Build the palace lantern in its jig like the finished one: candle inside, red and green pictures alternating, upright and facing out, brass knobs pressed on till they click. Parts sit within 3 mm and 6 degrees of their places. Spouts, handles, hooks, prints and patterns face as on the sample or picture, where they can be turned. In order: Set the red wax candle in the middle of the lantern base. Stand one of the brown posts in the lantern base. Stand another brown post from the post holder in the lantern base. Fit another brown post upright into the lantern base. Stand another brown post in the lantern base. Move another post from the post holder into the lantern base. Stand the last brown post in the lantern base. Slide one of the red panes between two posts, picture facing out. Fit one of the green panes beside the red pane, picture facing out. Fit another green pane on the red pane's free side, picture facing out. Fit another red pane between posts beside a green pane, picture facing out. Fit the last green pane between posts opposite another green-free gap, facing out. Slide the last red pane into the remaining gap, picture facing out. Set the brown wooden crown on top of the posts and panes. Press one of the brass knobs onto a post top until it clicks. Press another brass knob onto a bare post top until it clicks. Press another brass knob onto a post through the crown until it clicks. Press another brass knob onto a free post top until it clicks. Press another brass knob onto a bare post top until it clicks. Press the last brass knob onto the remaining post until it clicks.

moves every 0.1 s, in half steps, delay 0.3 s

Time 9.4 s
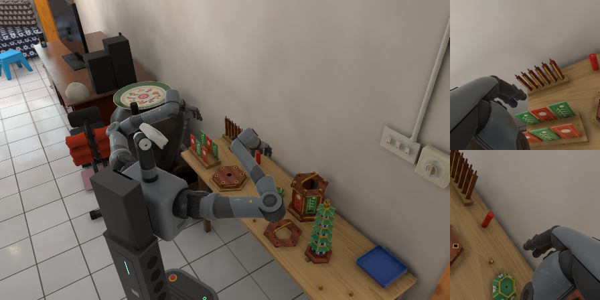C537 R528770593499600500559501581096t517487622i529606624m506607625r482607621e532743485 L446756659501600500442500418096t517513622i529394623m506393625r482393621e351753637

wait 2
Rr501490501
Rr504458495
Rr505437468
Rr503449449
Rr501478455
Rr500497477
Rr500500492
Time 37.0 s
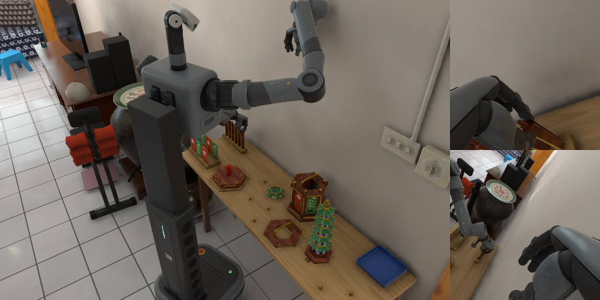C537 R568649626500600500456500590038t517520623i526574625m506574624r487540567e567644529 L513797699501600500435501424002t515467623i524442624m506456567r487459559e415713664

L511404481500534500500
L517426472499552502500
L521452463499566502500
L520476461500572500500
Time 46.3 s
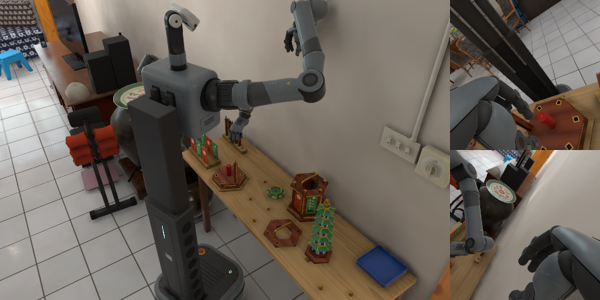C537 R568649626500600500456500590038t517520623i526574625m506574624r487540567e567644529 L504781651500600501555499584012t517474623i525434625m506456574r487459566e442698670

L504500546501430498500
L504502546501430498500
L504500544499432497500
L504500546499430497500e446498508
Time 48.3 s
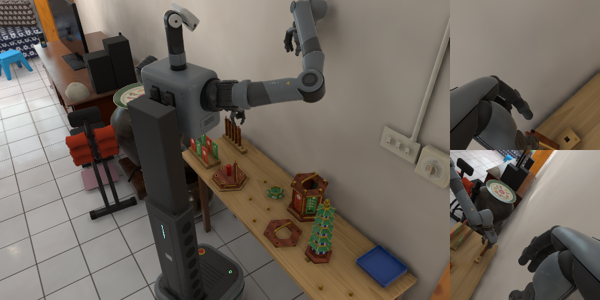C537 R568649626500600500456500590038t517520623i526574625m506574624r487540567e567644529 L508784701501600499412500452012t517474623i525434625m506456574r487459566e403713662

L500548509504482502500
L499546502
L500538500
L500526500500500500500
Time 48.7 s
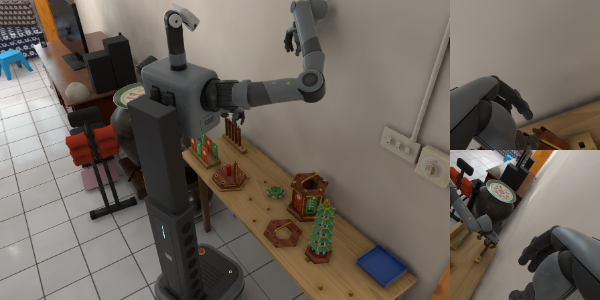C537 R568649626500600500456500590038t517520623i526574625m506574624r487540567e567644529 L509790707501600499433500425012t517474623i525434625m506456574r487459566e411721653

L501514498
hold
hold
hold
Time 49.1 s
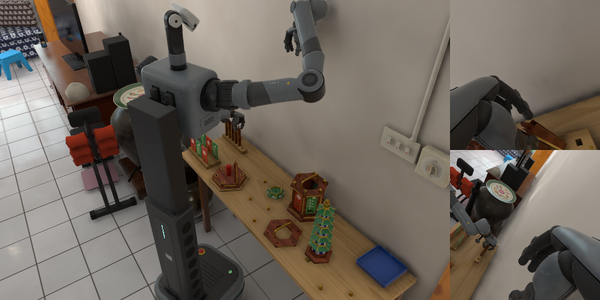C537 R568649626500600500456500590038t517520623i526574625m506574624r487540567e567644529 L509798707501600500435500424012t517474623i525434625m506456574r487459566e415723651

L497500497
hold
hold
hold
Lt500496501i499505500
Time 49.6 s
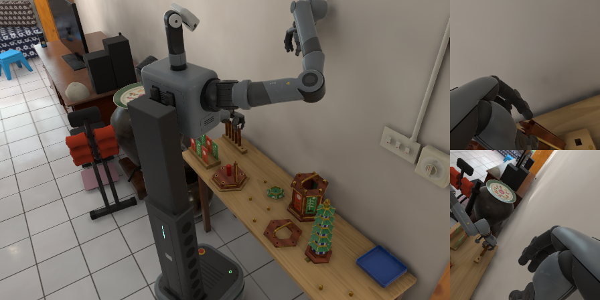C537 R568649626500600500456500590038t517520623i526574625m506574624r487540567e567644529 L509799707501600500435500424012t517474623i525434625m506456574r487459566e415723651

hold
Lt500496500i499506500
Lt500495500i499506500
Lt500495500i499506500
Lt501498499i500503499
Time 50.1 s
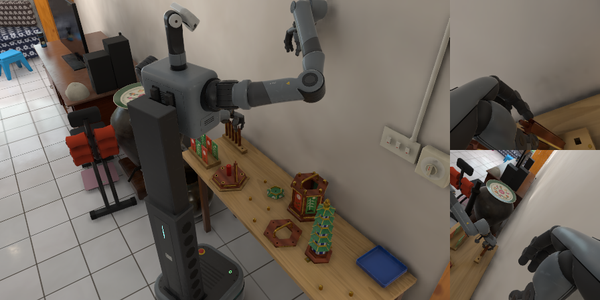C537 R568649626500600500456500590038t517520623i526574625m506574624r487540567e567644529 L508799707501600500435500424010t517472624i525436625m506456574r487459566e415723650

Lt501492497i499508496m500500499r500500499
Lt502486495i499513494m500500497r500500497
Lt502484495i499515494
Lm500500497r500500497
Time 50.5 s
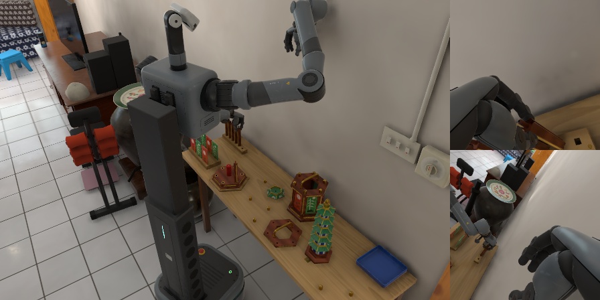C537 R568649626500600500456500590038t517520623i526574625m506574624r487540567e567644529 L508799707501600500435500424004t516469624i525441626m506456574r487459566e415723651

Lm500500497r500500497
Lm500500497
Lm500500497r500500497
L500490500e494496508
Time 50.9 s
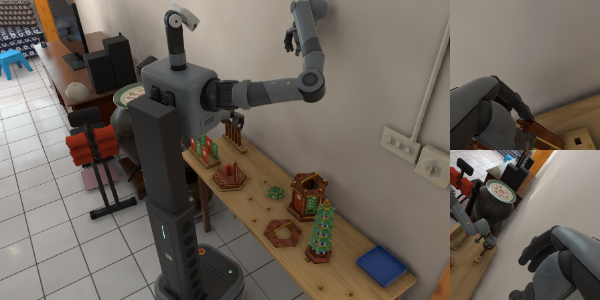C537 R568649626500600500456500590038t517520623i526574625m506574624r487540567e567644529 L508799707500600500435500424002t515468623i524442624m506456571r487459563e415723650

L500472500t504485496m500500497r500499497
L499446497
L496422489499498502500m500500497r500499498
L492410474499496502500
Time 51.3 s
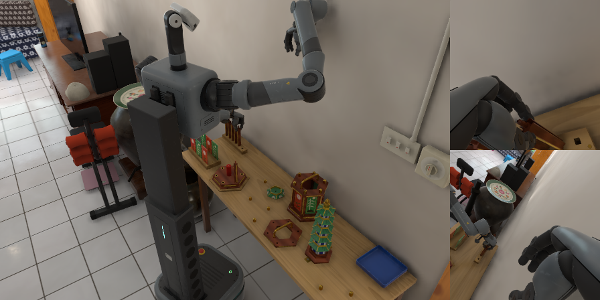C537 R568649626500600500456500590038t517520623i526574625m506574624r487540567e567644529 L508799707501600500435500424002t515468623i524442624m506456568r487459560e415722651

L485412451500492500500
L477426428500488500500t505486496m500499499r500499499e457508478
L473444409500486500500e460514467
L472462397500486500500e464520453
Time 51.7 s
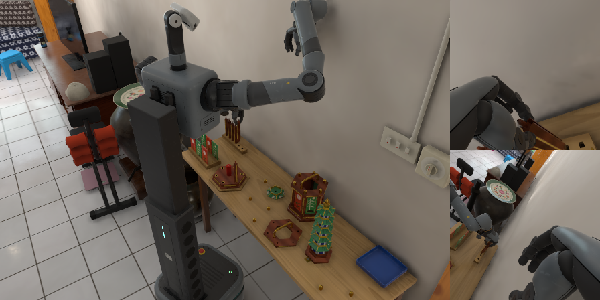C537 R568649626500600500456500590038t517520623i526574625m506574624r487540567e567644529 L508783704500600500436500423002t515467623i524442625m506456564r487458557e408722653

L469476389500484500500e469522442
L467484384499482502500e471520437
L466492381499482502500e473518433
L466500381500482500500e476516432
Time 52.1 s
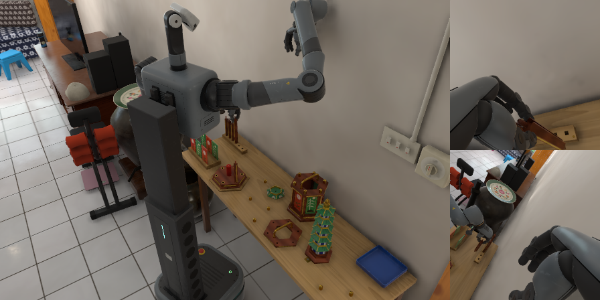C537 R568649626500600500456500590038t517520623i526574625m506574624r487540567e567644529 L502770686501600501444501417002t516468623i524442625m506455563r486457556e399725645

L466504381500482500500e477512430
L468508387500484500500e480508432
L470512392500486500500e482504437
L471520399499486502500e486502443
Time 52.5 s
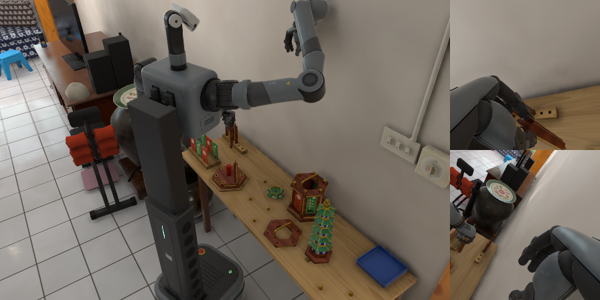C537 R568649626500600500456500590038t517520623i526574625m506574624r487540567e567644529 L495768662501600501455501411003t516468623i524442625m506455563r486457556e393728631

L473526409499486502500e488500449
L477534419500488500500e489498456
L478544431500490500500e490498463
L483552446500492500500e495498472
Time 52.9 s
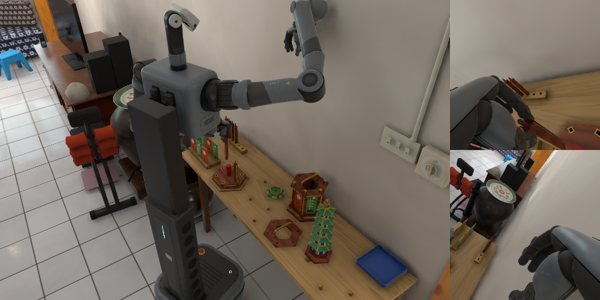C537 R568649626500600500456500590038t517520623i526574625m506574624r487540567e567644529 L488771638501600502466502406003t516468623i524442625m506455563r486457556e388729618

L489558462498494499500e499500482
L495552478e503500493
L498540490
L499522497
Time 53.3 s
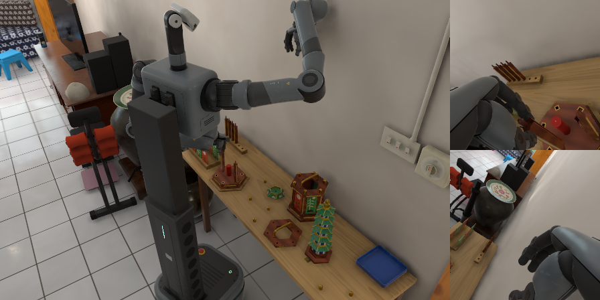C537 R568649626500600500456500590038t517520623i526574625m506574624r487540567e567644529 L483780623500600502473502404003t516468623i524442625m506455563r486457556e387729610

hold
hold
hold
L500500500
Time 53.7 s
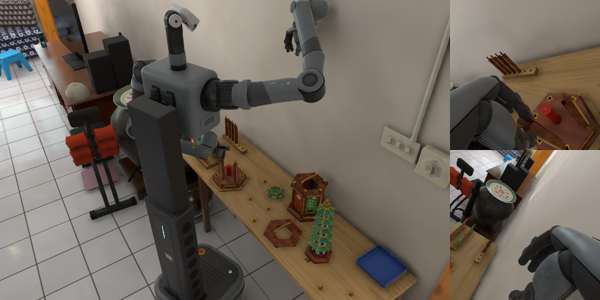C537 R568649626500600500456500590038t517520623i526574625m506574624r487540567e567644529 L483789620501600502475502403003t516468623i524442625m506455563r486457556e387729609

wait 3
L500504500502496501500
L500506500502494501500
L500508500500494500500
L498508499500494500500
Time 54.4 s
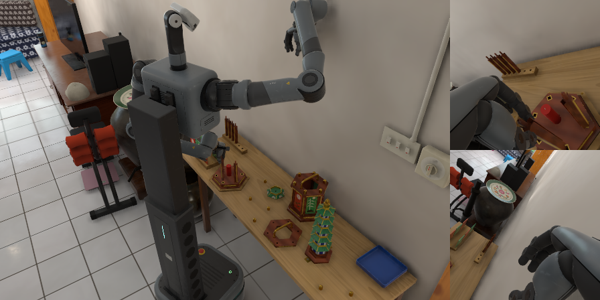C537 R568649626500600500456500590038t517520623i526574625m506574624r487540567e567644529 L483789620501600501475502403003t516468623i524442625m506455563r486457556e387729609

hold
hold
hold
hold
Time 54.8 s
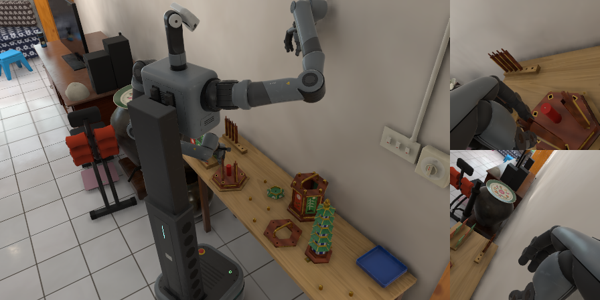C537 R568649626500600500456500590038t517520623i526574625m506574624r487540567e567644529 L482791620501600502479502402003t516468623i524442625m506455563r486457556e388729607

hold
L501504498
L501508498
L501510498
L500512500
L500512500
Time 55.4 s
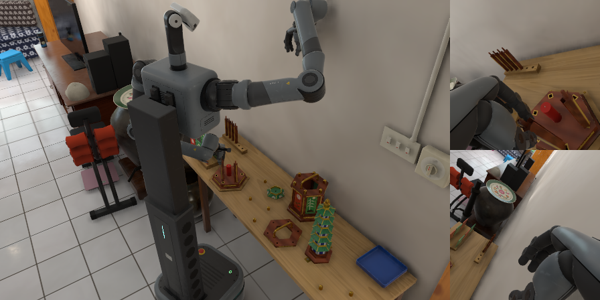C537 R568649626500600500456500590038t517520623i526574625m506574624r487540567e567644529 L482791620500600502479502402003t516468623i524442625m506455563r486457556e389729607

L500512500
L500508500
L500506500
hold
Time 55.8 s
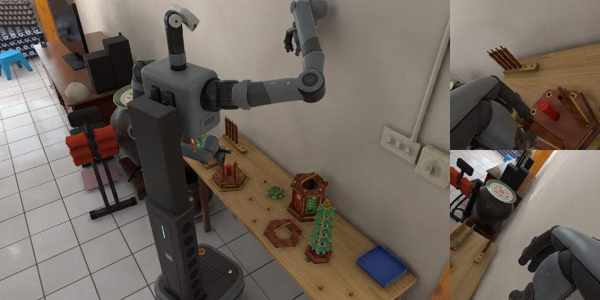C537 R568649626500600500456500590038t517520623i526574625m506574624r487540567e567644529 L483794620500600502479502402003t516468623i524442625m506455563r486457556e389730607

hold
L497508501t505482494i499518492
L497512503t506473488i498527486
L496516505t507470487i498529484
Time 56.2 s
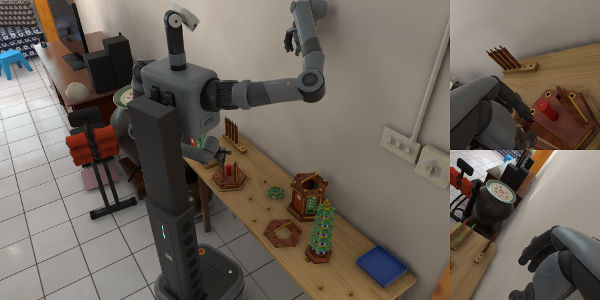C537 R568649626500600500456500590038t517520623i526574625m506574624r487540567e567644529 L483795620501600502479502402002t516468623i524442625m506455563r486457556e390730607

L496520505t507470487i498530484
L496526505498500499500
L497528503
L495526502
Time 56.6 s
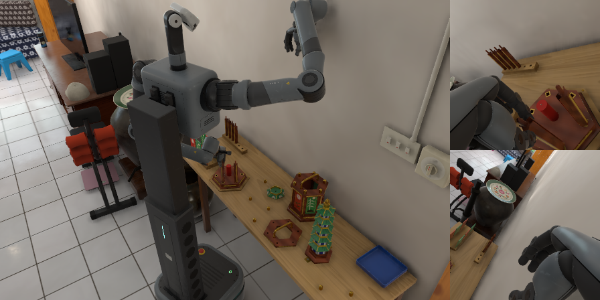C537 R568649626500600500456500590038t517520623i526574625m506574624r487540567e567644529 L483796620501600502479503402001t516466623i524442624m506455563r486457556e390730607

L497520501
hold
Lt505471487
hold
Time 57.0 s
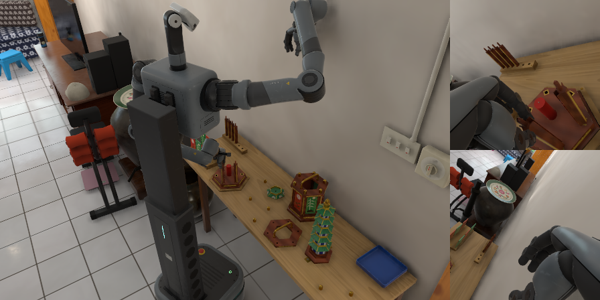C537 R568649626500600500456500590038t517520623i526574625m506574624r487540567e567644529 L483799620502600502479502402001t516466623i524442624m506455563r486457556e390730608

hold
L497508503t503485495i499516493
L495500502t501500500i500500501
L497500503t501501500i500499500
L498498504t500501500i500498500
L499482502t500501500i500498499
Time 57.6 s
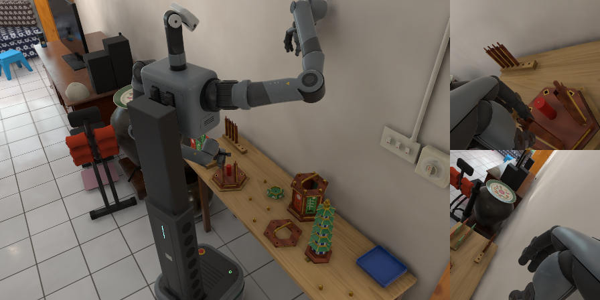C537 R568649626500600500456500590038t517520623i526574625m506574624r487540567e567644529 L483798620502600502480502402002t515467623i524442625m506455563r486457556e390730607

L499462502t500501500i500498500e494498504
L501440512502502501500t501505500i500494500m500501504r500501504e491498509
L507428529502504501500t502505500m500501507r500501505
L514442561500508500500t501503500m500501507r500501505
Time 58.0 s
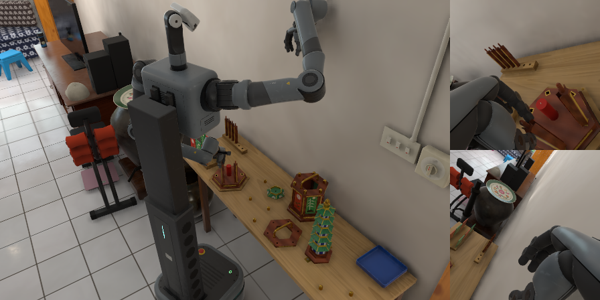C537 R568649626500600500456500590038t517520623i526574625m506574624r487540567e567644529 L482796621501600502479502402006t515470623i525439625m506455563r486457556e389730607

L521466590499514502500t501501500m500500506r500501505
L526482608499516502500m500500505r500501505e506500564
L526490613500516500500r500501504e510498570
L526494617500518500500e510494570
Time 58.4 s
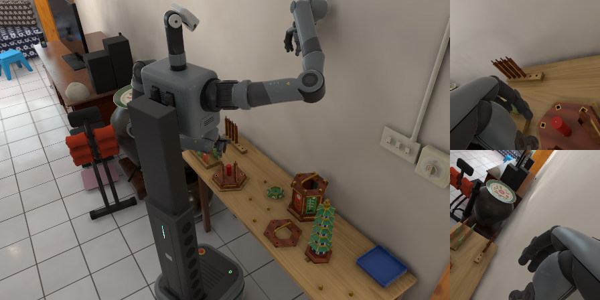C537 R568649626500600500456500590038t517520623i526574625m506574624r487540567e567644529 L484783630501600502475502403012t516474623i525434625m506457571r487458562e387729611

L526496617500518500500e513490569
L527498620500518500500e517488569
L527500620500518500500e519484570
L526500617500518500500e522482569
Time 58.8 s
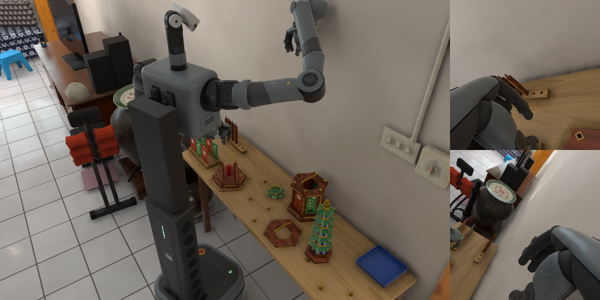C537 R568649626500600500456500590038t517520623i526574625m506574624r487540567e567644529 L490781655500600501462501407013t517474623i525434625m506457575r487460566e389729625

L526500613500516500500e523480565
L525502606500516500500e526478560
L522506602500516500500e526476554
L519508594501514498500e529478548
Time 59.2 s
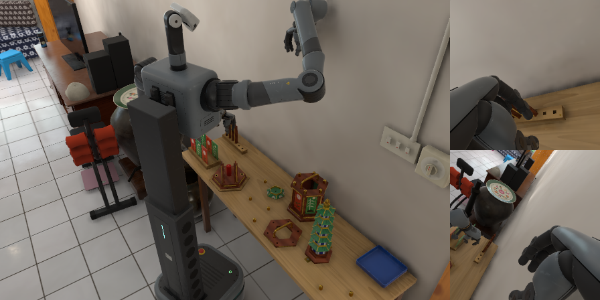C537 R568649626500600500456500590038t517520623i526574625m506574624r487540567e567644529 L496781680500600501450500413013t517474623i525434625m506457575r487460566e394725640

L519512585501512498500
L516518575500510500500
L514526566500510500500
L510536546
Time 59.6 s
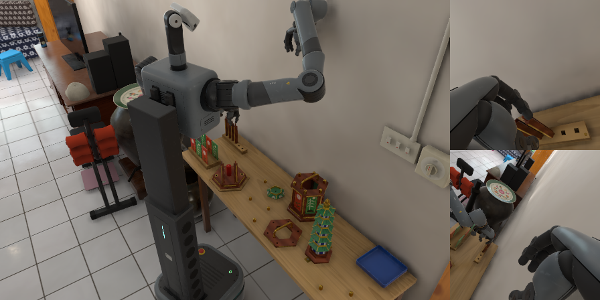C537 R568649626500600500456500590038t517520623i526574625m506574624r487540567e567644529 L501782702500600500441500419013t517474623i525434625m506457575r487460566e400721652

L506542527501504498500
L502546510
L500546500
L499538497
